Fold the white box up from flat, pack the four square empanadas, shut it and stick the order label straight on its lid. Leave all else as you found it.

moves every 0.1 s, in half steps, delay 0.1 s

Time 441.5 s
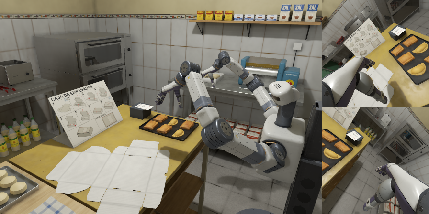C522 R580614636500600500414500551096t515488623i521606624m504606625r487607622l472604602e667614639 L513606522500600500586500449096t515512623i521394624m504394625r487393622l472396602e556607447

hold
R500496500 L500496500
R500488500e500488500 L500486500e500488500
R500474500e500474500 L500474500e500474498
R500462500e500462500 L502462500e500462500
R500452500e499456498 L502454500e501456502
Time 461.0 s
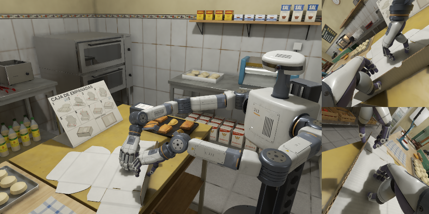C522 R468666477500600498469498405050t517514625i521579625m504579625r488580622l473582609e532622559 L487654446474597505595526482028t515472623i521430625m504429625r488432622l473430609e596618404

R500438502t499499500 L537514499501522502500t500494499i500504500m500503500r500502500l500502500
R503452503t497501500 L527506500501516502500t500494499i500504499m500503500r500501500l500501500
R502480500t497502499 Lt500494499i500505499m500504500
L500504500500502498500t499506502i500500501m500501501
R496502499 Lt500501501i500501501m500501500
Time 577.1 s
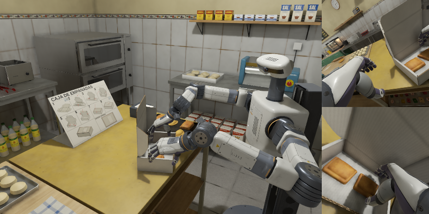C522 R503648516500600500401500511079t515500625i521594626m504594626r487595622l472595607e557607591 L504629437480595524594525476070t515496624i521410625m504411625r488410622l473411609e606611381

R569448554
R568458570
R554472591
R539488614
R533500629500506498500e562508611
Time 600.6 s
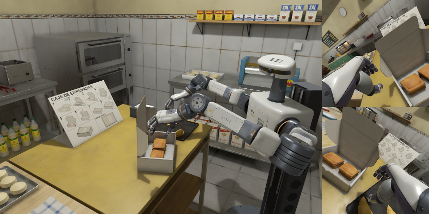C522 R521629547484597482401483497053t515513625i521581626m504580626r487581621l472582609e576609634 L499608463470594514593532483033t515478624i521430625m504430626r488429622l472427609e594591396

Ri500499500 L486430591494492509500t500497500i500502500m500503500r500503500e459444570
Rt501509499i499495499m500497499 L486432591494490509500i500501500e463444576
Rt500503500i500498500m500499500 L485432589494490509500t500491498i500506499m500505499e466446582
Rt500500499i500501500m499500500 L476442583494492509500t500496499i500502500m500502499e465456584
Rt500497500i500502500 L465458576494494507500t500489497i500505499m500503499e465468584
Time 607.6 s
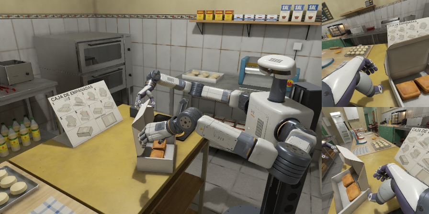C522 R480622550532570436410501457050t515514624i521579625m504579625r487580622l473582609e560617617 L489621453487587547599516498045t515484624i521423625m504424625r488423621l472420609e592602394

R485506484499500487500 L459512533
R495502497
hold
L502498499
hold
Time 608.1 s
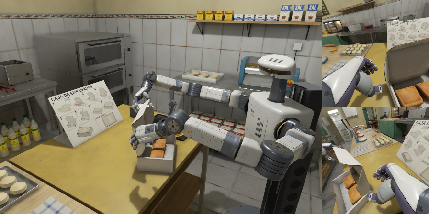C522 R479623547536568436410506457050t515514624i521579625m504579625r487580622l473582609e557617613 L484622457488587548599515497045t515484624i521423625m504424625r488423621l472420609e587603398

hold
R497502503
R498502501 L500500500
hold
hold
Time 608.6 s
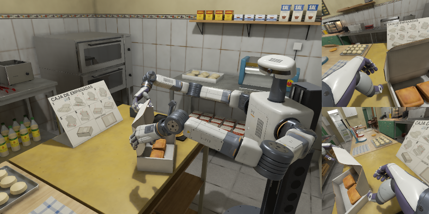C522 R478623548536568436410506457050t515514624i521579625m504579625r487580622l473582609e557617613 L484622457488587548599515497045t515484624i521423625m504424625r488423621l472420609e587603398

hold
R498500473e499494494 L505500522
R498498446 L508500543
R503498435500500500500 L510500554e493482513
R506500440499502498500 L511500550
R513502446499502496500 L517500549
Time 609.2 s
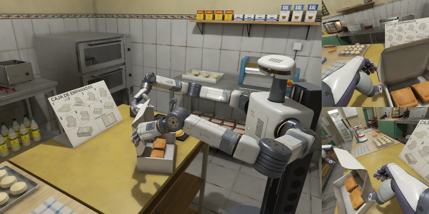C522 R479623537536568435410506457050t515514624i521579625m504579625r487580622l473582609e555616609 L485623466488587548599515497045t515484624i521423625m504424625r488423621l472420609e586600401

R522502452500500500500 L524502545500502500500
R534504469503500521500 L535510525
R549506485504500542500t501501500 L546518507i501500500
R559510494506500553500t502502500 L552524498
R559514494506500553500e553510572 L551526494e532504469
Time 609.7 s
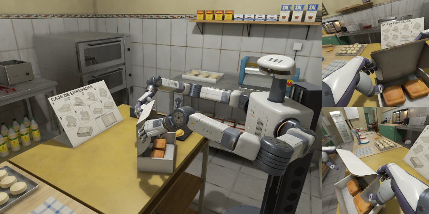C522 R488625529518576437411486457051t514514624i521580625m504579625r487580622l473582609e561619619 L495626472488587548599515497045t515484624i520423625m504424625r488423621l472420609e590600397

R555522493506500553500 L547532495e532506471
R553528492506500553500t502501501 L543538494i501500500e529510474
R551536492506500553500 L539542493
R547538493506500551500 L533540489
R540540495507498547500i500497500 L531534483498500501500
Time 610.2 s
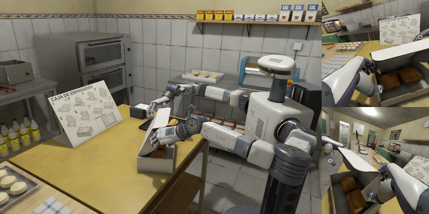C522 R499631528482579441425451456051t515515625i521582625m504579625r487580622l473582609e574622633 L506634471488587548599515497045t515484624i521423625m504424625r488423621l472420609e597603390

R533542500510496545500i500496500 L531520472493500502500i501500501
R525538508511494540500 L538488460488498507500
R515532516513494532500t501500500i500494500 L544460455481496510500
R506524516511494523500 L539454483477498509500
R504520511509496514500i500493500 L530458520476500505500i499500499e497460512
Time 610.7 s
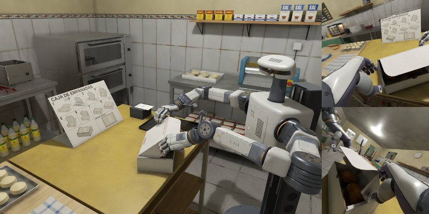C522 R505639529457573447449432448052t516515625i521583625m504579625r487580622l473582609e581629638 L515633461482591538598521497045t515484624i522423626m504424625r488423621l472420609e607602384

R498514510504500507500t499500499i500492500 L522464563475500502500e465444537
Ri500491500 L516468590473500500500e441436558
L512472604473500500500e430434576
R495504503t500499500i500491499 L508476605473500500500e429436590
L496492594477502492500e435448593
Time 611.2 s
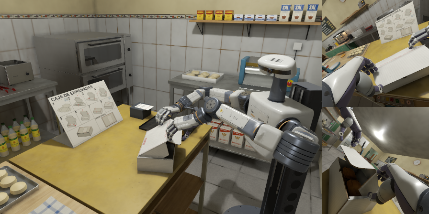C522 R506640530453571448454430445050t515515624i521581626m504579625r487580622l473582609e582629639 L520624480480597516597521492045t515484624i521423625m504424625r488423621l472420609e593586400

R495502505500500498500 L486506585480502487500
R484498508501498496500 L477514573484502488500
R474494512501494494500 L478514558488500489500
R475492509501492494500 L488510532
R476490507501494496500i500498500
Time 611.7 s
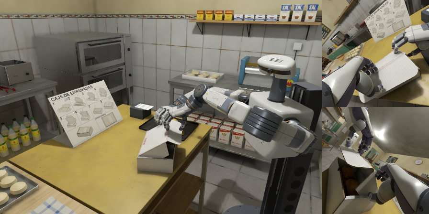C522 R502639532458573446454432443048t515514624i521573625m504579625r487580622l473582609e581622638 L517626499490600501599510489045t515484624i521423625m504423625r488423621l472420609e581580419

R478492507501496496500i500503500 L500500498
R478492507501496496500i500506500e492470492 L500500498
R478490507501494496500e490482491 Le500500500
R479492503500492498500e488504491
R481492504500492498500e486522490
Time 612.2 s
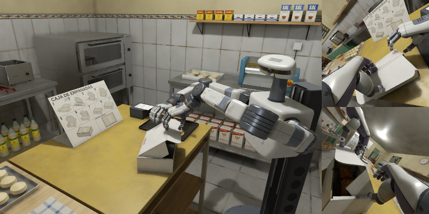C522 R497637533463575445454434441050t515514624i521578625m504579625r487580622l473582609e578616636 L517626499490599501599510489045t515484624i521423625m504423625r488423621l472420609e581580419

R480494506501494496500e487528493 Lm499500501
R480492506501494496500
R473494500503490497500
R447502481513474497500 Lm500501500
R425510462521460497500
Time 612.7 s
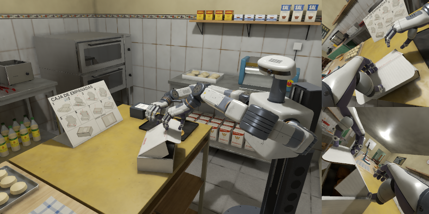C522 R491636534470577444458436435050t515514624i521579625m504579625r487580622l473582609e571623630 L517626499490599501599510489046t515484624i521423625m503422626r488423621l472420609e581581419

R423514453521458497500
R436514458519464496500e422492387 Lm501502500
R443510464517468498500e434480381
R452520458513474499500e444482382
R468550443509486498500
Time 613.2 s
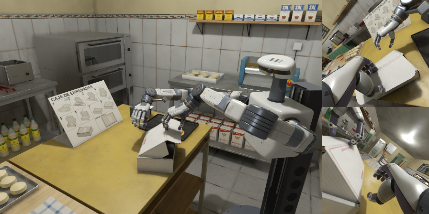C522 R474639523491587451483450415050t515514624i521579625m504579625r487580622l473582609e550623599 L517626499490599501599511489046t515484624i521423625m504423626r488423621l472420609e581580419

R480570429 Lm500502499
R489582423
R496566439
R499534469
hold
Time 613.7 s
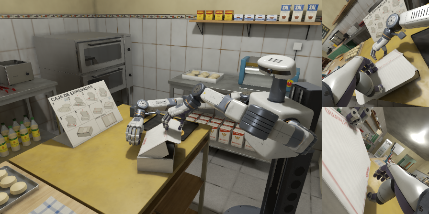C522 R471656506494588453486453413050t515514624i521579625m504579625r487580622l473582609e547629584 L516626499490599501599510489045t515484624i521423625m504423625r488423621l472420609e581580419

hold
hold
R498500500
hold
L502500499m499501500
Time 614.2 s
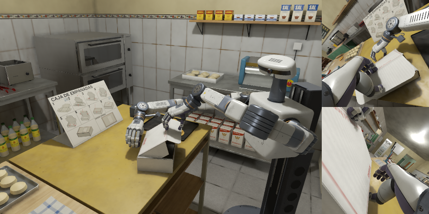C522 R470657505493588453486453413050t515514624i521579625m504579625r487580622l473582609e547629584 L517626499490599501599510489045t515484624i521423625m504423625r488423621l472420609e581580419

L503500497
hold
hold
hold
R511502498 L506506499500500516500
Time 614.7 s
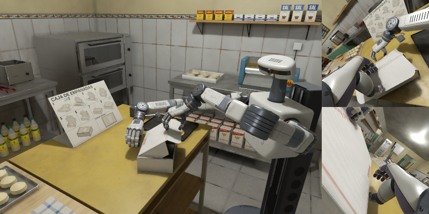C522 R470656505493588453486452413050t515514624i521579625m504579625r487580622l473582609e547629584 L517626499488599501599512489045t515484624i521423625m503423625r488423621l472420609e581580419

R523502499 L511510498502500535500
R525502500500498500500 L515512499505500548500m501502499
R516502500 L512514501507500555500e503514480
R509502498 L508516500508500562500m501501500
L504518499508500568500m500499500
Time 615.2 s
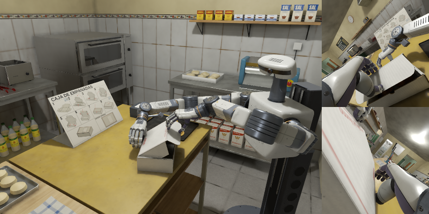C522 R475657505493588453487452413050t515514624i521579625m504579625r487580622l473582609e548631589 L518628499448585505585552490045t515484624i521423625m504425624r488422621l472420609e582584414

L504518499508500570500e468564503
L504518501507500565500t499499500m500499500e466560514
L489520504506500536500e475540517
L470522505501500502500
Rt500501500 L458520504496500472500
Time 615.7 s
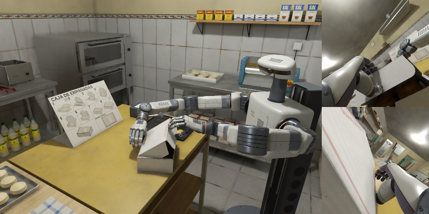C522 R475657505494588453487453413050t515514624i521579625m504579625r487580622l473582609e548631589 L515632499419559509558581494045t514483624i521423625m504423625r488422621l472420609e576595415

L458516504494500455500t501499501m500500501
Ri500501501 L470508503497500468500e507474504
L489502502499500487500e503486505
Le500496502
Rt501500500
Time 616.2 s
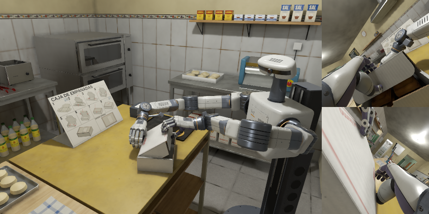C522 R475657505494588453487453413050t514515624i521580626m504579625r487580622l473582609e548631589 L511634500434575507575566492046t514484625i521423625m504423626r488422621l472420609e577591416

Lt502498500
L498506500500500500500
L496514499498500489500t502498499
L496524499497500479500
Ri500499499 L498528501497500479500
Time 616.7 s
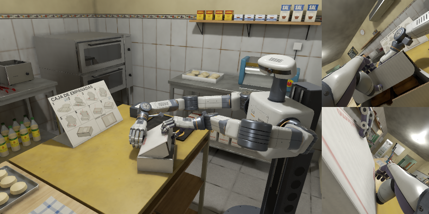C522 R475657505494588453487453413050t515514624i521580626m504579625r487580622l473582609e548631589 L511638500442581506581558491046t515484624i521422625m504422626r488422621l472420609e577590416

L502528500499500487500
Rt502500501 L502526499499500494500
L502524499t501495500r500505500l500505500e498504501
L502524499499500496500t501489499i500503500m500502499
L502522499498500491500
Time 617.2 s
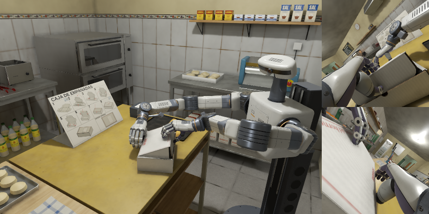C522 R475657505494588453487453413050t515514625i521579625m504579625r487580622l473582609e548631589 L512642500446584506583554490049t515487624i521422625m504422625r488425622l472424609e577591416

L503514495497500479500r500501500
L504508493498500467500t500492499m500503500
Rt501501499 L502506490497498462500i500503500r500501500
L504508491495498462500i500504500m500504500l500501500e507476506
Rt500500499 L503508495496500464500t500497500m500504500l500502500e504478511
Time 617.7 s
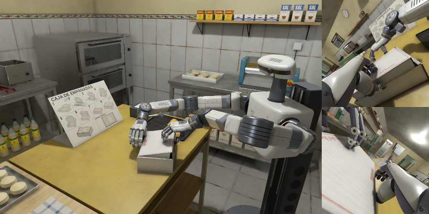C522 R475657505494588453487452413049t516515624i521579625m504579625r487580622l473582609e548631589 L514645498471596503595529489039t515478623i521425625m504423625r488427622l472425609e579587417

R498498501 L502510499497500468500m500502500r500497500l500495500
R488478507 L502516500496500474500t500506501i500497500m499500500r500496500
R480452516e494466490 L500518500497500479500i500496500
R486434525t499500500 L500516500498500483500i500496500
R498428533 L500514498499500485500
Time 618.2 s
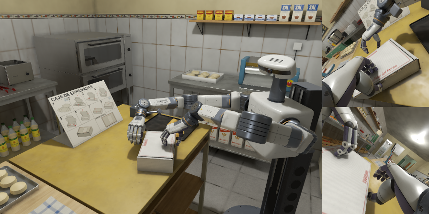C522 R472648508494588453487453413050t516514624i521579625m504579625r487580622l473582609e547625588 L515649498493600501599507489044t515482624i521423625m504423625r488423622l473421609e577586420

R509434539502504500500 L500510500
R516442545502506499500 L500502500m501500500
R524458555505512497500 L500486500
R533470561507516498500e535474586 L497464495500502500500i499501501e511480496
R540476567509518498500 L490446475501512504500i500501500
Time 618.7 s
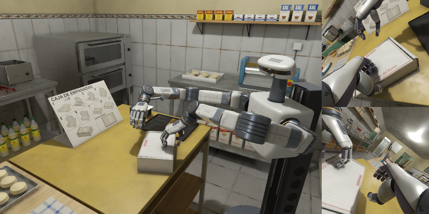C522 R478634523490590458478457413050t515514624i521579625m504579625r487580622l473582609e552618604 L515644497496600501599504487045t515483624i521422626m504423625r488423622l473421609e578585420

R541476567509520498500 L485440449502524509500
R540478565509520496500 L476444427505536514500
R539480563509520496500 L469446414506542516500
R540480567509520496500 L468448410506542516500
R538480565507518498500e551476555 L470450417506540516500e543534438
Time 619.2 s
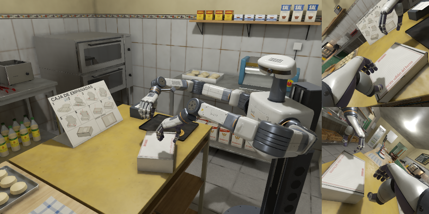C522 R488629540486593467462464415050t515514624i521579625m504579625r487580622l473582609e565612624 L508631479486599508590516459045t515483624i521423625m504423625r488423622l473421609e590590401

R523486540504510499500 L483470449504526511500
R507496514 L493488480
R500504500500500498500
hold
R500500500
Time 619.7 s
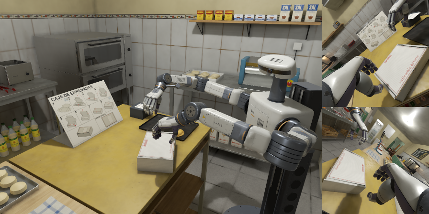C522 R491628545485594469457466416050t515514624i521579625m504579625r487580622l473582609e570610628 L506627472482598511583521449045t515483624i521423625m504423625r488423622l473421609e593592396

R500498500
hold
R500500500 L500502500
L501502496 B500499498
L502500490500498500500 B500499495
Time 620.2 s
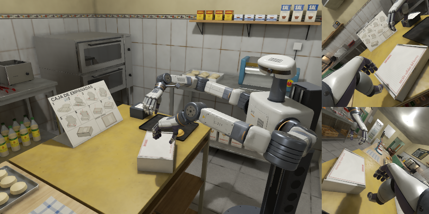C522 R491627545485594469457466416050t515514624i521579625m504579625r487580622l473582609e570610629 L506627473482598511583521449045t515483624i521423625m504423625r488423622l473421609e593593396

L506498485 B500500492
L507500479500496500500 B500501490
L508502473500494500500 B500500489
L509500469500494500500 B500499487
L512498468500494500500 B500500484
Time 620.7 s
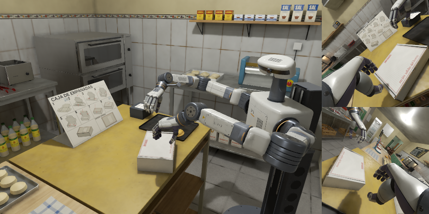C522 R492627551483594470454466418050t515514624i521579625m504579625r487580622l473582609e574610632 L506627472482598511584521449045t515483624i521423625m504423625r488423622l473421609e592594395

L512500466500494500500 B500500482
L512500458500492500500 B500500481
L515500456500492500500e530500478 B501500480
L515500456498492500500 B500500478
L515500454499490498500 B500499477
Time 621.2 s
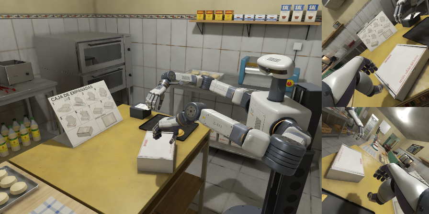C522 R495627563481594471448466422050t515514624i521579625m504579625r487580622l473582609e583610637 L506627472482598511583521449045t515483624i521423625m504423625r488423622l473421609e591595394

L517500453500490500500 B500500477
L516500450500490500500 B501500476
L514502448500490500500 B500500476
L516500450500490500500 B500500476
L517498453500492500500 B500500477
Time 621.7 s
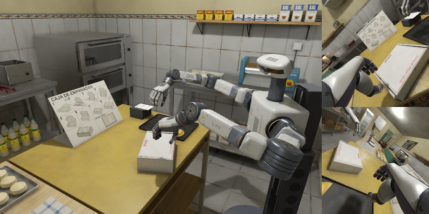C522 R500627579479594473441465427050t515514624i521579625m504579625r487580622l473582609e594610643 L506627472482598511583521449045t515483624i521423625m504423625r488423622l473421609e588598392

L517498453500492500500 B501500477
L515502454500490498500e534506477 B501500478
L513502456500490498500 B500499479
L512500460500492500500 B500499480
L515498464498494500500 B500500481
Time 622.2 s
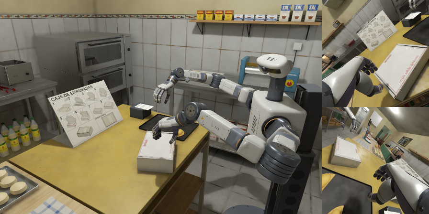C522 R505627590477594474436465432050t515514624i521579625m504579625r487580622l473582609e604610648 L506627473482598511584521449045t515483624i521423625m504423625r488423622l473421609e587601392

L510500465498494500500 B500500483
L507502469500494500500 B500500486
L508502473500494500500 B501500488
L507500479500496500500 B501500490
L504498482 B500500492
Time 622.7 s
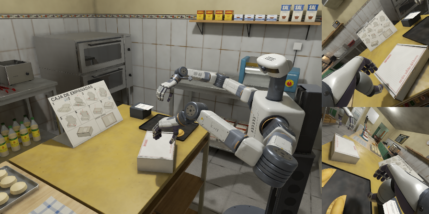C522 R509627598475594476432465435050t515514624i521579625m504579625r487580622l473582609e611610651 L506627472482598511584521449045t515483624i521423625m504423625r488423622l473421609e585604392

L503500488500498500500 B500500494
L504500493 B500500496
hold
hold
hold
R495508505500526510500t500505500i500496500m500495500r500495500l500494500
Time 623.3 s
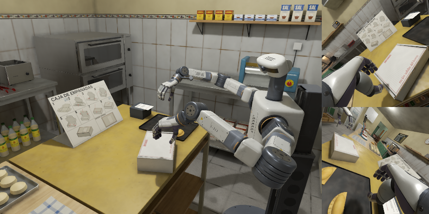C522 R510627600475594476432465436050t515514624i521579625m504579625r487580622l473582609e612610651 L506627472482598511583521449045t515483624i521423625m504423625r488423622l473421609e585605392

R491514510499552520500
R493512511497554522500i500496500m500495500r500495500l500494500
R494508507497544520500t500504500i500496500m500495500r500495500l500496500
R493512504498540518500i500496500l500497500
R491512504498540518500t500503500
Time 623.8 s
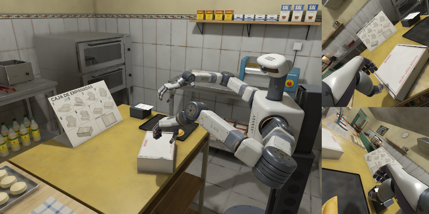C522 R507630602454588489419453466038t515520624i521573625m504572625r487573622l473574609e621609655 L506627473482598511583521449045t515483624i521423625m504423625r488423622l473421609e585605392

R490512506498542518500i500500501
R490508508497544520500t501510498i500496499m500497499
R488512507499552522500t500502500i500499500m500499500
R486514507498558524500t501511498i500494499m500497499e451528482
R485516505498564526500t499496502i500501501m500501501
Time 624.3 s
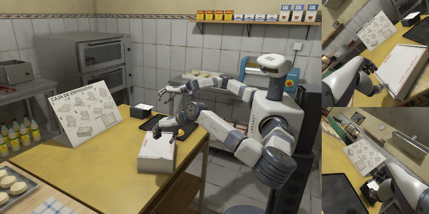C522 R504633605439578510421438501028t516527623i521570625m504569625r487571622l473573609e615616653 L506627473482598511583521449045t515483624i521423625m504423625r488423622l473421609e585605392

R485518505497564528500t499496501
R477538511501548529500t499494501
R468560521508530529500m500501500e456546471
R461572526509516521500
R461564524507506512500
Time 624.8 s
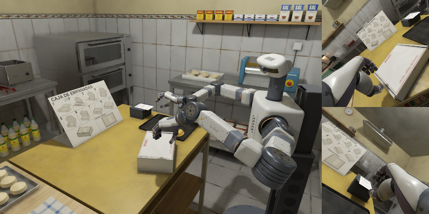C522 R498642609430561538446421529032t515524624i521570626m504570626r487571622l473573609e601627645 L506627472482598511583521449045t515483624i521423625m504423625r488423622l473421609e585605392

R474542514505500505500
hold
hold
hold
hold
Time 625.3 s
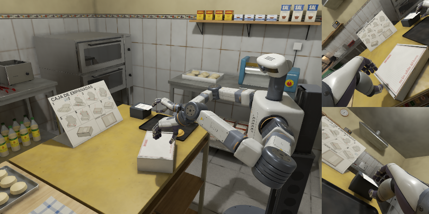C522 R493649612428557540450418528032t515524624i521570626m504571625r487571622l473573609e600630643 L506627472482598511583521449045t515483624i521423625m504423625r488423622l473421609e585605392

hold
hold
R500498498
hold
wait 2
R484502508
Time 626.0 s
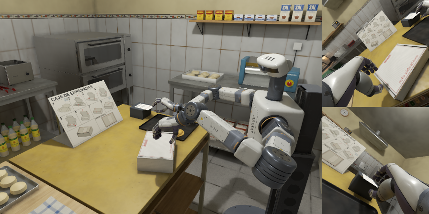C522 R493649612429557540450418528032t515524624i521570626m504571625r487571622l473573609e600630643 L506627472482598511583521449045t515483624i521423625m504423625r488423622l473421609e585605392

R469504517
R462506522e486496490
R464504520
R464504520
R467504519
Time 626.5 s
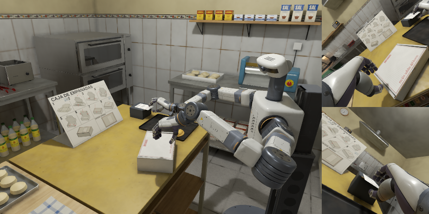C522 R485650616429558540449418528032t515524624i521570626m504571625r487571622l473573609e596630641 L506627472482598511583521449045t515483624i521423625m504423625r488423622l473421609e585605392

R479504511
R495502505500502500500
hold
hold
R500500500
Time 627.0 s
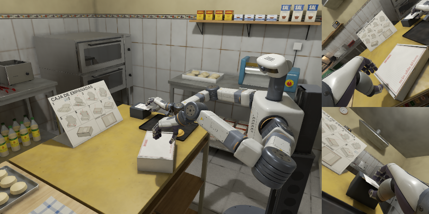C522 R481651618429558540450418528032t515524624i521570626m504571625r487571622l473573609e595630640 L506627472482598511583521449045t515483624i521423625m504423625r488423622l473421609e585605392

hold
Rt500505500i500494500m500495500r500494500l500495500
hold
Ri500494500m500495500r500494500l500495500
Rt500504500i500494500m500495500r500494500l500495500
Rt500504500i500494500m500495500r500494500l500495500
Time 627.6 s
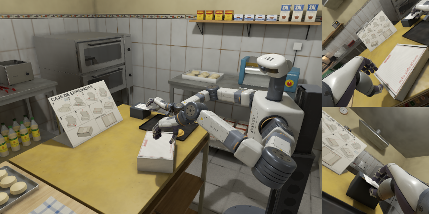C522 R481651618429558540450418528021t515529624i521563626m504565626r487564622l473567609e595630640 L506627472482598511583521449045t515483624i521423625m504423625r488423622l473421609e585605392

Ri500494500m500495500r500494500l500495500
Rt500504500i500494500m500494500r500494500l500495500
Rt500504500i500494500m500494500r500494500l500496500
Rt500504500i500493499m500494499r500494500l500496500
Rt500504500m500494499r500494500l500496500
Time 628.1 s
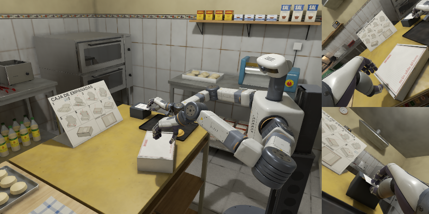C522 R481651618429558540450418528006t515534624i521555626m504556625r487555622l473560609e595630640 L506627472482598511583521449045t515483624i521423625m504423625r488423622l473421609e585605392

Rt500505500i500498499m500495500l500496500
Rm500498500l500495500
Rt501505498i500497499m500499499r500496499l500492500
Rt501511496i499493498m500497498r500497499
Rt502516494i499490497m500495497r501496498l500496500
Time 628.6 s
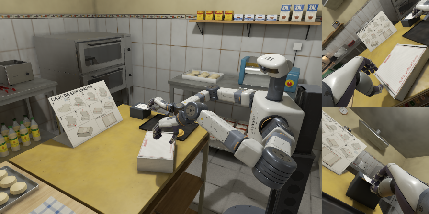C522 R481650618429557541450418528003t515536624i521553625m504554625r487551622l472551609e595630640 L506627472482598511583521449045t515483624i521423625m504423625r488423622l473421609e585605392

Rt502516494i499490496
R498506501498500500500i499490496m500495497r501495498l500499500
Ri499489496r501496498
R498506500
R498502501i500490496r501496498
